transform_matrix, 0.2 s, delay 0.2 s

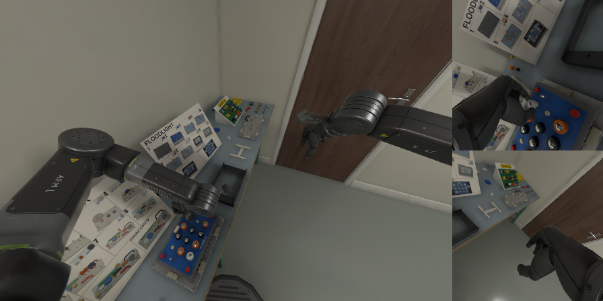R 489 -242 303, 0 0 -100, 100 -5 0, 27, tips 15 17 124, 15 76 126, 7 43 74, -10 41 66, -21 39 60. L 327 169 84, -22 15 -96, -72 -69 5, 8, tips 15 -31 124, 16 -62 125, 7 -45 62, -10 -43 56, -22 -42 51. Base. Head 4 42. Camera 77 5 652, 74 5 -67, 7 -100 0
right matrix: 0.052 0.999 0.000 0.489 0.999 -0.052 0.000 -0.242 0.000 0.000 -1.000 0.303; gripper: 0.027; thumb: 0.015 0.017 0.124; index: 0.015 0.076 0.126; middle: 0.007 0.043 0.074; ring: -0.010 0.041 0.066; little: -0.021 0.039 0.060
left matrix: 0.658 -0.720 -0.219 0.327 -0.706 -0.692 0.153 0.169 -0.262 0.054 -0.964 0.084; gripper: 0.008; thumb: 0.015 -0.031 0.124; index: 0.016 -0.062 0.125; middle: 0.007 -0.045 0.062; ring: -0.010 -0.043 0.056; little: -0.022 -0.042 0.051
base: 0.000 0.000 0.000
head: 0.071 0.732

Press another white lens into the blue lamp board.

right matrix: 0.052 0.999 -0.001 0.489 0.999 -0.052 -0.001 -0.242 -0.001 -0.001 -1.000 0.303; gripper: 0.028; middle: 0.007 0.044 0.074
left matrix: 0.657 -0.722 -0.217 0.328 -0.707 -0.690 0.152 0.169 -0.260 0.054 -0.964 0.082; gripper: 0.000; thumb: 0.015 -0.041 0.121; index: 0.017 -0.051 0.122; little: -0.021 -0.041 0.051
